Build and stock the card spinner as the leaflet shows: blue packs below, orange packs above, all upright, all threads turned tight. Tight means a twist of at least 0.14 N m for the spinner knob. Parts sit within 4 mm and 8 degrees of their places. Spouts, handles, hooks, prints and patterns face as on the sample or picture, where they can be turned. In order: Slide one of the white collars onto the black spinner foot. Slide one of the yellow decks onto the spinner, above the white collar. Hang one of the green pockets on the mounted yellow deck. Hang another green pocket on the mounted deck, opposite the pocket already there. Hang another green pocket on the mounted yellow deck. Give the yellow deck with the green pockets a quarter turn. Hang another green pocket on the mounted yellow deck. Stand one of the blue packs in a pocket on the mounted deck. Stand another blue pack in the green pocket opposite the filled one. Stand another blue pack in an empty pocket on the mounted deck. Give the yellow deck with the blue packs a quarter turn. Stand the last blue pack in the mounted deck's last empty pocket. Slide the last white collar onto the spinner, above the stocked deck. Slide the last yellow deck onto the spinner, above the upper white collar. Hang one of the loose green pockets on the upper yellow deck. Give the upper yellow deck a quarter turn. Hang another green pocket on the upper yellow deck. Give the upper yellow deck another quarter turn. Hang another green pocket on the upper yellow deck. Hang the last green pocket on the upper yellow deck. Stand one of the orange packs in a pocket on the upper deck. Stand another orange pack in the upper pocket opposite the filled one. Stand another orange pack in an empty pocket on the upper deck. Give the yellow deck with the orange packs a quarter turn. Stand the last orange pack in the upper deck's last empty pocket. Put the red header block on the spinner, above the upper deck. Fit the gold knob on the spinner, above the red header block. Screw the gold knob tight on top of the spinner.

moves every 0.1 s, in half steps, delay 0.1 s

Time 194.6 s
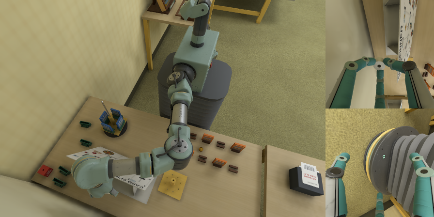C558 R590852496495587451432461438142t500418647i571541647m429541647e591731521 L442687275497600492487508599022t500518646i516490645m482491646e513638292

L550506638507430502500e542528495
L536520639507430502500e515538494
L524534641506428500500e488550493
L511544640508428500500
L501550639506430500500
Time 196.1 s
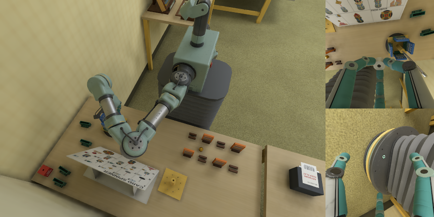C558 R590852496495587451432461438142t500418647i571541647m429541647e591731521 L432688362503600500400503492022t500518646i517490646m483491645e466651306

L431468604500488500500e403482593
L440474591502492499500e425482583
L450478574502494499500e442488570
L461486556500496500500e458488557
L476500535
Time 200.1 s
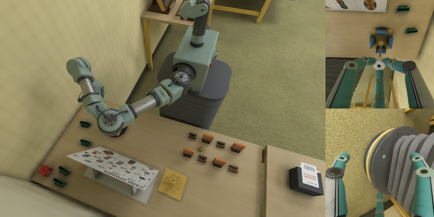C558 R590852496495587451432461438142t500418647i571541647m429541647e591731521 L411686381505600501402506480022t500518646i517490646m483491646e445648325

hold
hold
L502514499501500496500
L502530499502500491500t500495498i492504497m508505496
L500542500503500481500i493504497m508504496
L498542499505500472500m507504497
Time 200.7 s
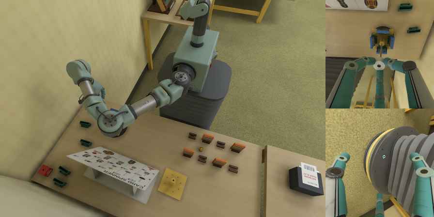C558 R590852496495587451432461438142t500418647i571541647m429541647e591731521 L411690381509600502402509480022t500518646i517490646m483491646e445650325

L498540499507500465500t500496498i494503497
L498540499507500465500
L498542501507500465500t500496499
L498550501508500467500
L499564498506500469500
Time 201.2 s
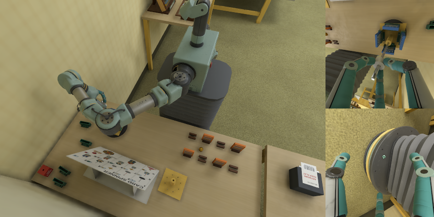C558 R590852496495587451432461438142t500418647i571541647m429541647e591731521 L410700381535593507409536482022t500518646i517490646m483491646e441654329

L499576498505500474500m506503498
L501586498504500482500
L502588499i494505498
L504584499i493506497
L504576499m506502497
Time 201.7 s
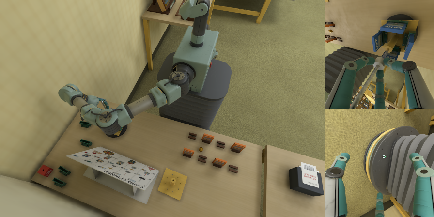C558 R590852496495587451432461438142t500418647i571541647m429541647e592731521 L410718381549586510415550483023t500518646i518489647m483491646e438663334

L504562499
L504548499
L504530499
L504516499
hold
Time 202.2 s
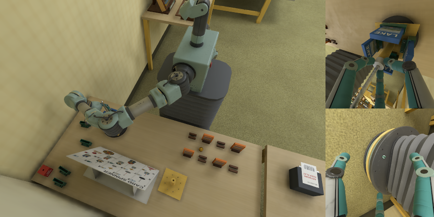C558 R590852496495587451432461438142t500418647i571541647m429541647e592731521 L410730381549587510415550483023t500518646i518489647m483490646e438670335

Lt500497499i494506496
hold
hold
L504500499t500499500i497503499m503501499
L504496499t500500501i500500501m500501500
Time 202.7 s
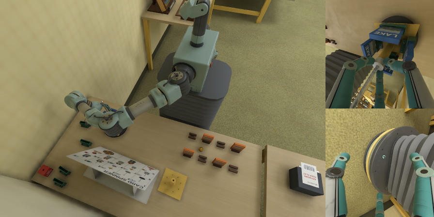C558 R590852496495587451432461438142t500418647i571541647m429541647e591731521 L410730381549587510415550483023t500518646i518488646m483490646e438670335

L504494499t500502500i501499500m499499500
L504492499t500503500i502499500m497499500
L504490499t500504500i503498500m497498500
Lt500506500i504498500m496497500
L502492499t500505500
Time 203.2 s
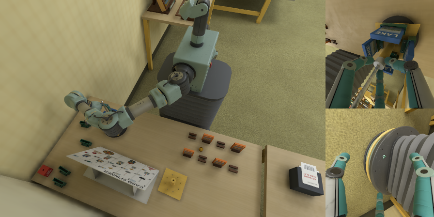C558 R590852496495587451432461438142t500418647i571541647m429541647e591731521 L410729381549587510415550483031t500522646i521487647m480489646e438670335

hold
Li501500500m499499501
hold
Li500501500
L500494500t500503501i503499500m497499500
L494480500
L482464495
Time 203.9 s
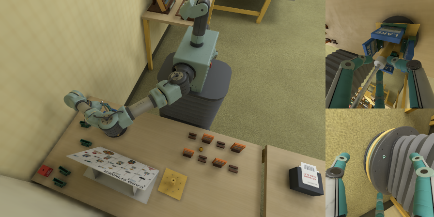C558 R590852496495587451432461438142t500418647i571541647m429541647e592731521 L410728381549587510415550483040t500528647i525486647m476486647e438669335

L462454481497498505500
L445452465496494507500t500501500
L446456446492490510500
L464462429493490512500
L503472406490488515500
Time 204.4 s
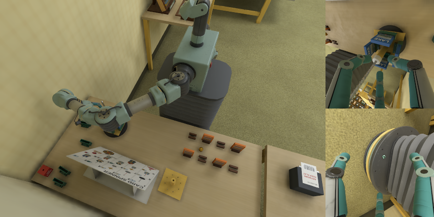C558 R590852496495587451432461438142t500418647i571541647m429541647e592731521 L400719374545589509414546478044t500530647i526485647m474485647e436662337

L538482388490486517500
L563488383490486517500
L572492391492488515500
L568494409493490512500
L561496421495490512500
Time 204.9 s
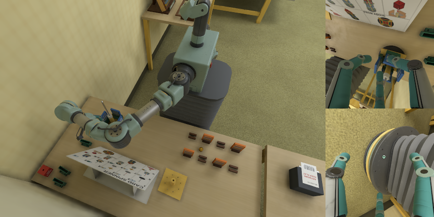C558 R590852496495587451432461438142t500418647i571541647m429541647e592731521 L409716349532594506411533467044t500530647i526485647m474485647e451659317

L557498426494490510500
L554496431496492509500
L537496453
L519496478499498502500
hold
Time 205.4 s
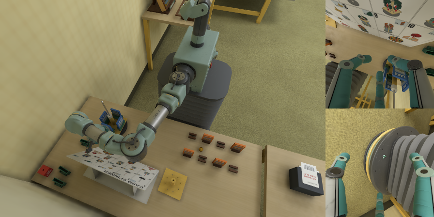C558 R590852496495587451432461438142t500418647i571541647m429541647e591731521 L420716334525597505412525460044t500530647i526485647m474485647e469658303

hold
hold
hold
B501499503
B505496512
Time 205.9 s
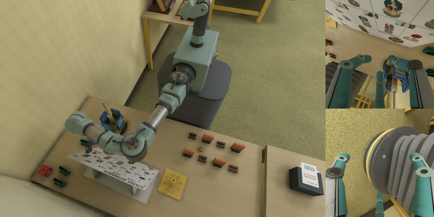C558 R590852496495587451432461438142t500418647i571541647m429541647e591731521 L420716334525597505412525460044t500530647i526485647m474485647e469658303

B511490527
B518485542
B524481555
B528478565
B531475572
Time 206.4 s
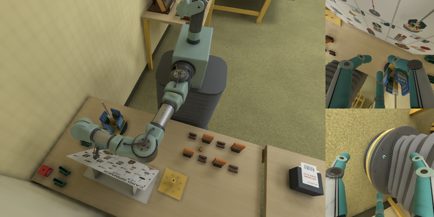C558 R575852511501587451441461429142t500418647i571541647m429541647e577731533 L429716327524597508418525449044t500530647i526485647m474485647e479658303

B533474576
B533474577
B532475575
B530476570
B526479561
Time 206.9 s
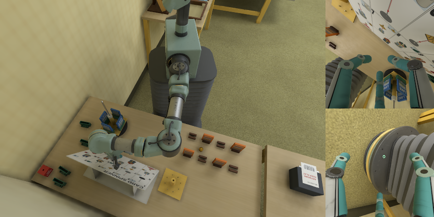C558 R540852533515587453462461416142t500418647i571541647m429541647e536731555 L447716318521597514435525429044t500530647i526485647m474485647e503658308

B521483550
B516487537
B510492523
hold
hold
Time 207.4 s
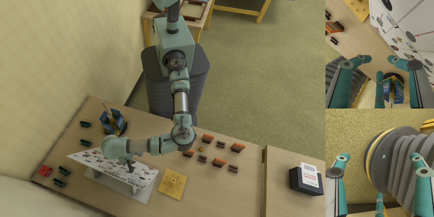C558 R519852541521587456474461412142t500418647i571541647m429541647e507731563 L458716315519597517446525420044t500530647i526485647m474485647e517658313

hold
hold
hold
hold
hold
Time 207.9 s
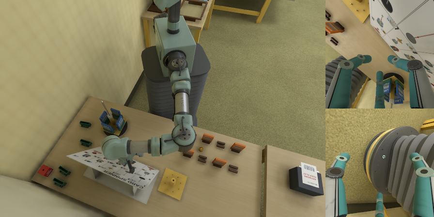C558 R519852541521587456474461412142t500418647i571541647m429541647e508731563 L458716314519597517445525420044t500530647i526485647m474485647e516658313

hold
hold
hold
hold
L536500490495494505500
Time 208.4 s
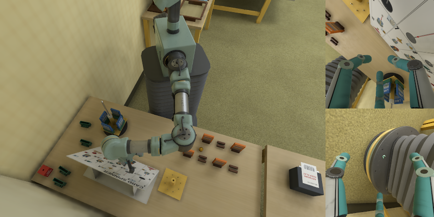C558 R519852541521587456474461412142t500418647i571541647m429541647e508731563 L458716314519597517445525420044t500530647i526485647m474485647e516658313

L572504475490490507500
L601508460486484513500
L607510454486484513500
L615512448484482514500
L620514443484482514500e628488539
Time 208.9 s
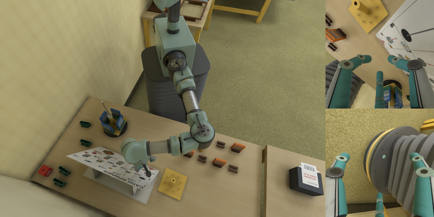C558 R519852541521587456474461412142t500418647i571541647m429541647e508731563 L475718306511599510452514414044t500530647i526485647m474485647e534655315

L623516442484482514500e624494546
L618520442488486513500e605500547
L605524447491490508500e583498543
L591528451495494505500e556504531
L567532461
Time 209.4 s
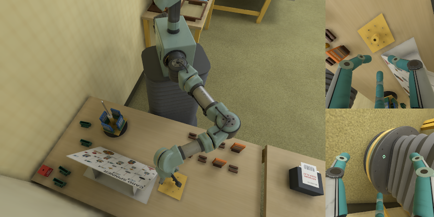C558 R519852541521587456474461412142t500418647i571541647m429541647e508731563 L503724292500600501462501408044t500530647i526485647m474485647e563654326

L545534473
L523534486
L510528495
L502516501
hold
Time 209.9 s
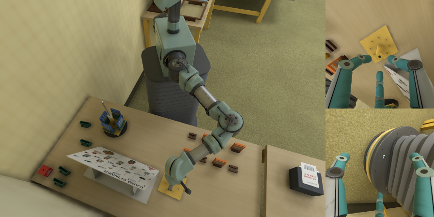C558 R519852541521587456474461412142t500418647i571541647m429541647e508731563 L510731288500600500462500408044t500530647i526485647m474485647e565655327

hold
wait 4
L498496501
hold
hold
hold
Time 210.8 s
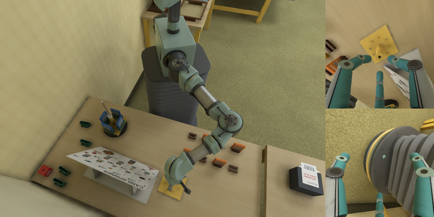C558 R519852541521587456474461412142t500418647i571541647m429541647e508731563 L509732288500600500462500408044t500530647i526485647m474485647e564655327

L501514502
L502532501498500501500
L502548501
L502550501e496522499
L501542502
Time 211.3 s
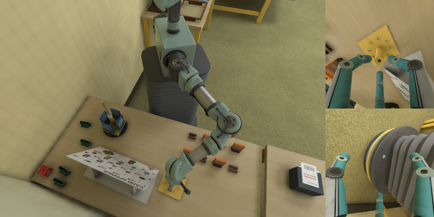C558 R519852541521587456474461412142t500418647i571541647m429541647e508731563 L509738288500600499462499408044t500530647i526485647m474485647e564657327

L501532502
L499516502
hold
hold
hold
Lt500491500i492505500m508504500
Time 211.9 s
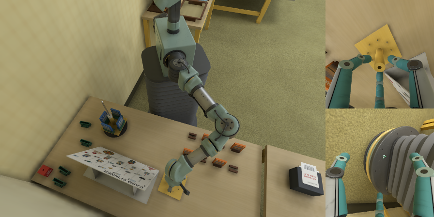C558 R519852541521587456474461412142t500418647i571541647m429541647e508731563 L509744288500600499462499408044t500530647i526485647m474485647e563660326

Lt500487500i489507500m511506500
Lt500487500i489507500m511506500
Lt500498499i497502499m503502499
Lt500495497i493504496m507504496
Lt500488493i484509490m515509491
Lt500481490i477513485m522513486
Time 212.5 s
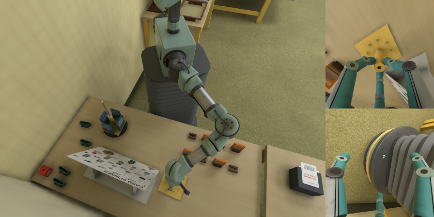C558 R519852541521587456474461412142t500418647i571541647m429541647e508731563 L509744288500600499462499408020t500518646i516491646m484491646e563660326

hold
hold
hold
L503476505
L505454510
L518426524500502500500
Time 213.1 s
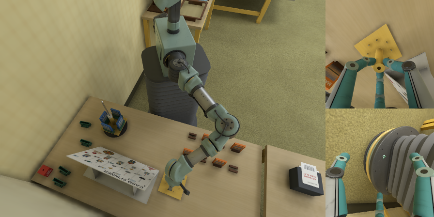C558 R519852541521587456474461412142t500418647i571541647m429541647e508731563 L510742288500600499462499408018t500517645i515491645m485492645e564658327

L528410541500504500500e552470536
L542392558500506500500e563464547
L540384570500508500500t500484492m522511487
L521386581500514500500
L487400588502524499500
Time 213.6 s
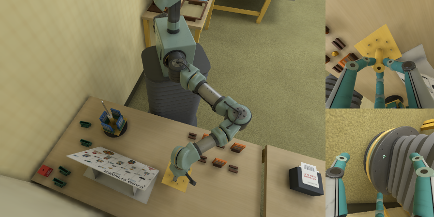C558 R519852541521587456474461412142t500418647i571541647m429541647e508731563 L517720299499600499458498409018t500517645i515491645m485492645e577649337

L441426591502534499500e486474492
L403452591502540499500
L377478588500544500500
L367492580500544500500
L364504575500546500500
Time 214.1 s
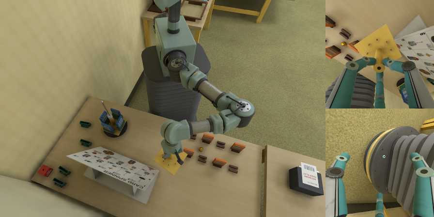C558 R519852541521587456474461412142t500418647i571541647m429541647e508731563 L503707317500600499437499422018t500517645i516491646m485491645e571646333

L363506573502546501500
L365504578502546501500
L369498585500544500500
L381486597500546500500
L393474607500546500500
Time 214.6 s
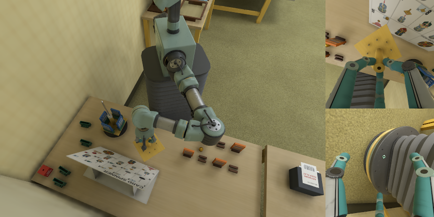C558 R519852541521587456474461412142t500418647i571541647m429541647e508731563 L471709335500600499413500450018t500517645i516491646m485491645e539652316

L407460615501546502500e330532491
L419450622499544502500e330512503
L436438627500542500500e332494520
L452430632500540500500
L466422632500538500500
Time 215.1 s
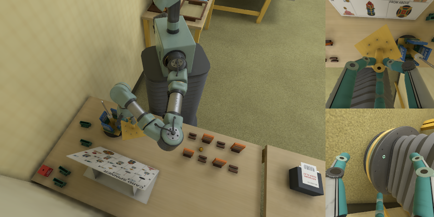C558 R519852541521587456474461412142t500418647i571541647m429541647e508731563 L450700361500600499401500484018t500517645i516491646m485491645e499658315

L477418633500536500500
L480412629500534500500
L478410627502534499500
L472406621502534499500
L462406612502532499500
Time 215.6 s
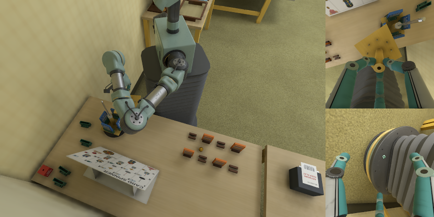C558 R519852541521587456474461412142t500418647i571541647m429541647e508731563 L443682391499600499401500512018t500517645i516491646m485491645e464647330

L445414582500528500500i479514486m522511486
L433428545500520500500
L423446499500512500500
L420462467
L428474452501502502500
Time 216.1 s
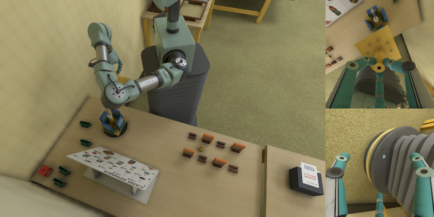C558 R519852541521587455474461412142t500418647i571541647m429541647e508731563 L428663407501600499405501532018t500517645i516492646m486491645e451629346

L441484458i477511487
L464498473
L484512489
L499514498
Li477511486m520513487
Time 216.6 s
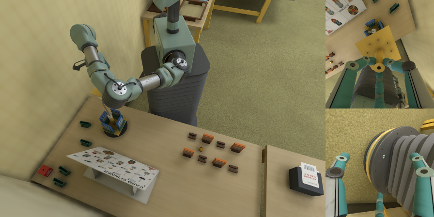C558 R519852541521587456474461412142t500418647i571541647m429541647e508731563 L417663400500600499405500533018t500517645i517492646m486491645e453628345

hold
hold
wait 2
L504498499
L505498497
hold
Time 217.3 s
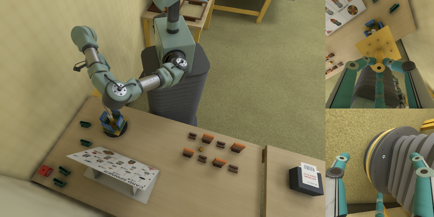C558 R519852541521587456474461412142t500418647i571541647m429541647e508731563 L417663400500600499405500533018t500517645i516492646m485491645e453628344

hold
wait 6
L497496482500498500500
L490496462
L484498441499496502500
L482498432i476511486m520513487e527506472
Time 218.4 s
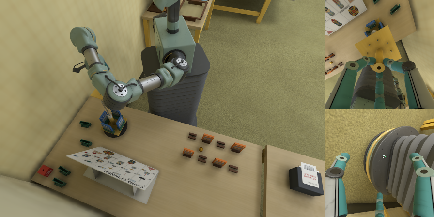C558 R519852541521587455474461412142t500418647i571541647m429541647e508731563 L416663396500600499405500532018t500517645i516492646m485491645e456628342

L479498434499496502500
L482498441
L485500456499498502500
L492500471
L498500487i479514486m522509487
